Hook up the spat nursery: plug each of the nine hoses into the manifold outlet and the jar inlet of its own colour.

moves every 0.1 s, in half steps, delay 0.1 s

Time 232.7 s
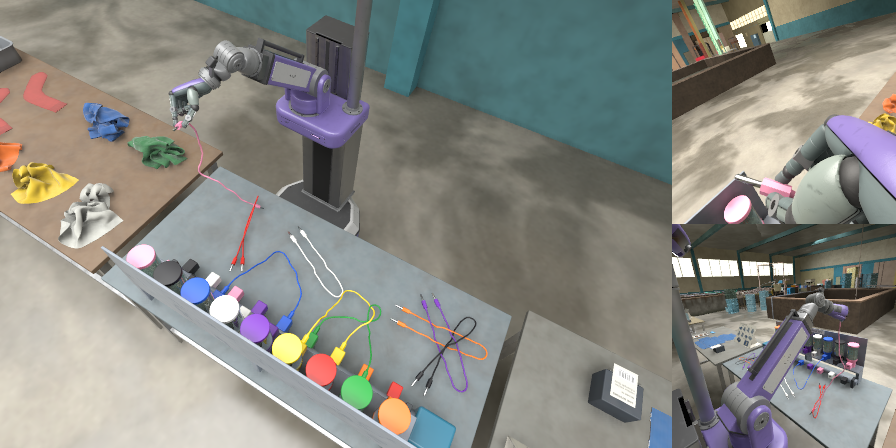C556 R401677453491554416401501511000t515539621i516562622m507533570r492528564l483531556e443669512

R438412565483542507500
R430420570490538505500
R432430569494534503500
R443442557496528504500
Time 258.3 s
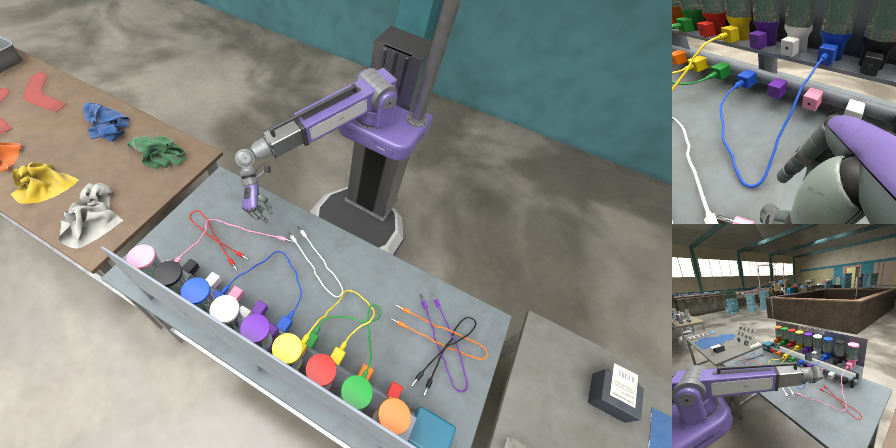C556 R451793455554583486466507406009t515528622i515567623m506536587r491532578l481532571e451747503

R527562490500494500500
R531578489500492500500
R535584489500492500500
R533582489500492500500
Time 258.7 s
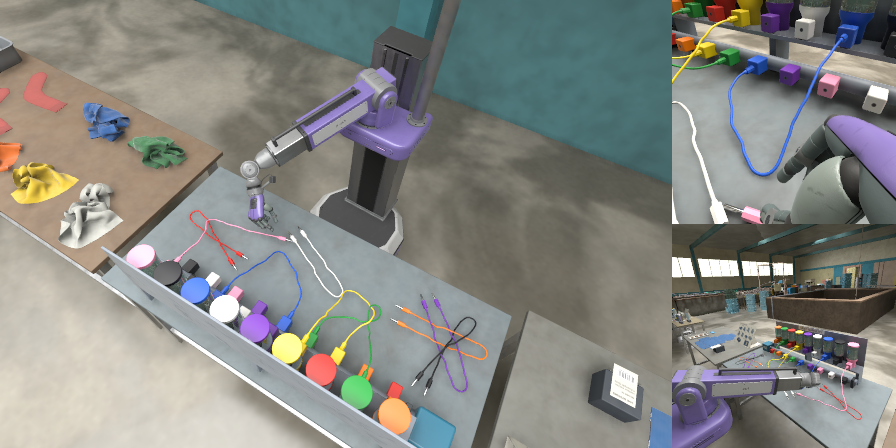C556 R456806453555583489470507405009t515528622i515567623m506536587r491532578l481532571e454757501

R529576492500494500500
R523562494500496500500
R516548497
R510532499500498502500
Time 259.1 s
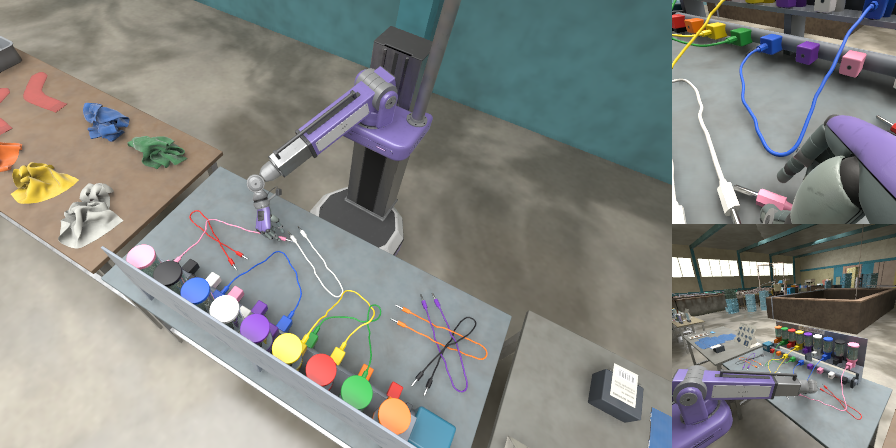C556 R462821451556582491474507404009t515528622i515567623m506536587r491532578l481532571e457770498

R504518500
hold
R500502502
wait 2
R500502502500500498500t500503500i500496499
Rt500505500i501494499
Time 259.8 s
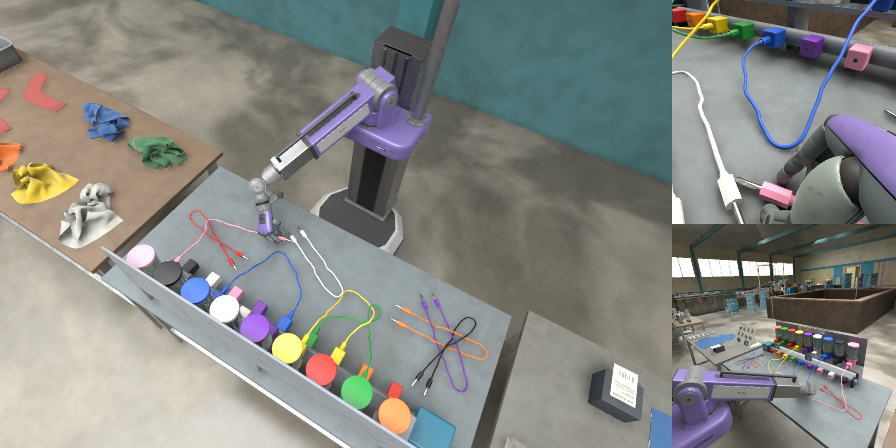C556 R462824451555583491474506404009t515528622i515567623m506536587r491532578l481532571e458774497

Ri501496499
R502500502502500500500t500504500i499500500
Rt499504500i499502501
R500500502500500498500t499504500
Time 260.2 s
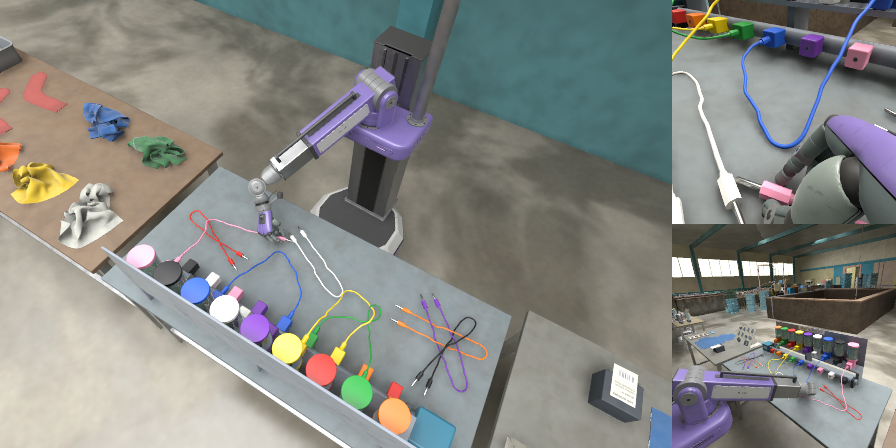C556 R462824451556582491474507404002t515532622i516563622m506537587r491532578l481532571e457774497

R500500502500500500500t500504500i500501500
Rt500499500i500498500
hold
R500500500500500498500t500506498i500498500m500500499l501500500
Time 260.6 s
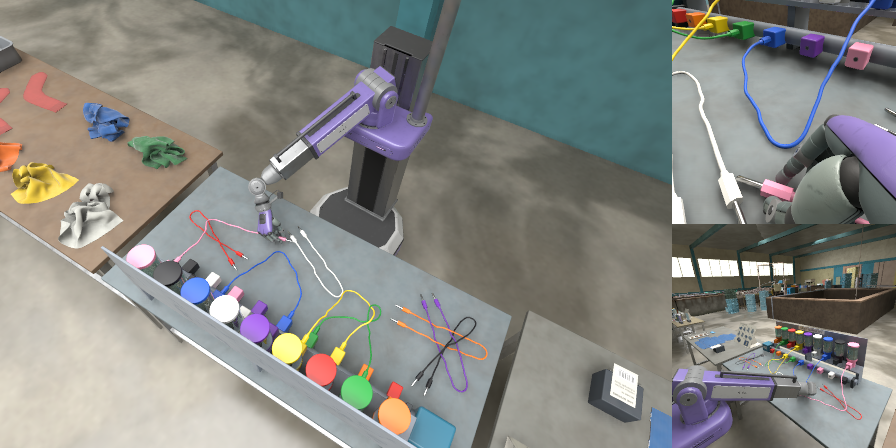C556 R462824451556582491474507404000t515535622i516564622m506537587r491532578l481532571e457774497

Rt501515494i501490497m500498496r500499496l501500497
Rt502523490i503481494l502499496
R500500502t503522490i504479493m500498496r500499496
Rt503517493i503482495m501498496r500499496l502500496
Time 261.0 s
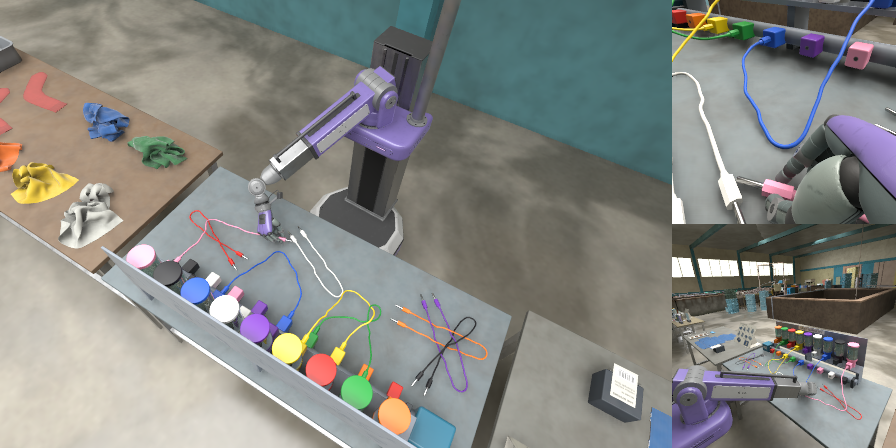C556 R462824451557582491474507404000t515538621i516562622m506535584r492531576l482532568e457774497

Rt502509497i501490498m501498496r500499496l502499496
Rt502507498i500492498m500499496r500499496l501499496
Rm500499496r500499496l501499496
Rm500499496r500499496l501500497
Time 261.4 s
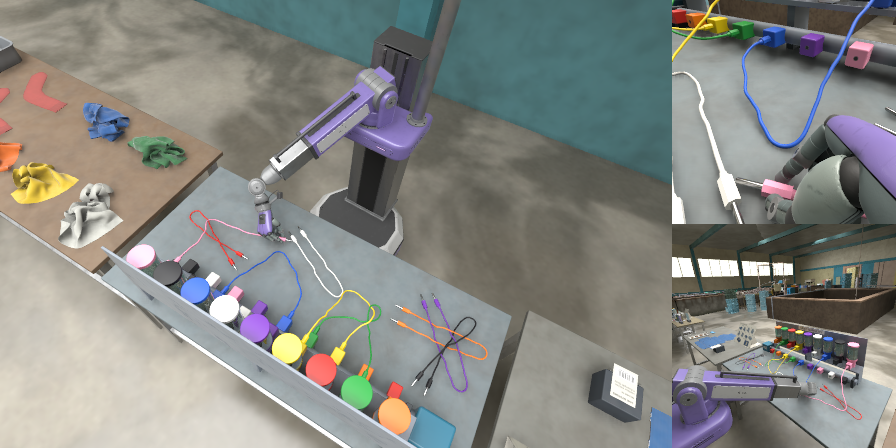C556 R462824451557582491474507404000t515537621i516563622m507533580r492530572l483530563e457774497

R500496502t502513495i501487497m500499496r500499496l501500497
R500488502t502514494m500499496r500499496
R500470500500504500500t502515494i502486496m500499496r500500496l500501498
R500450498500510500500t503518494i503484496m500500497r500500496
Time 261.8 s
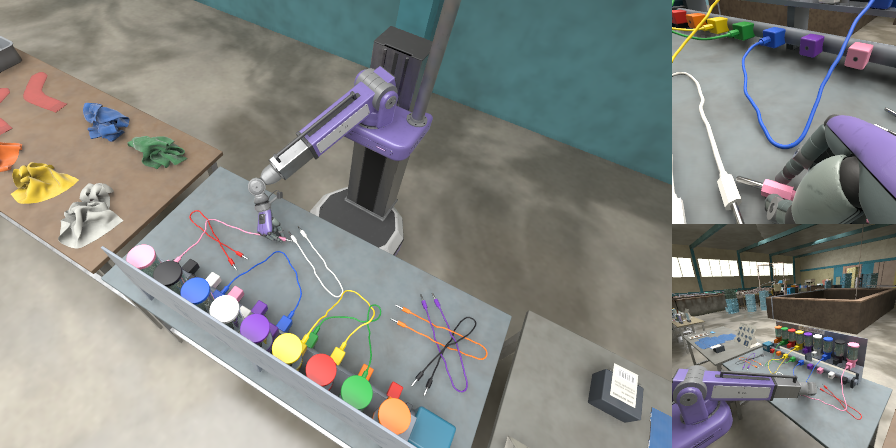C556 R462824451556582491474507404000t515537622i516562622m507532574r492528568l484530559e457773497

R500430494498522502500
R501416488498536502500m500501498r500500497
R502410480498552502500t503520492i502483495
R502410470498564502500t504525488i502480493
